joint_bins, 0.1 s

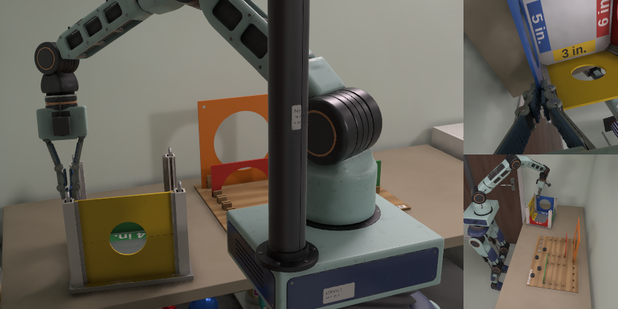R joints -26 49 23 75 -8 66 55, 436 391 199, -21 4 -98, -16 -99 0, 4. Torso joints 437. Base. Camera -786 460 696, 89 -31 -33, -34 -94 -2

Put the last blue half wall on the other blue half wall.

128 128 128 128 128 128 128 37 128 128 128 128
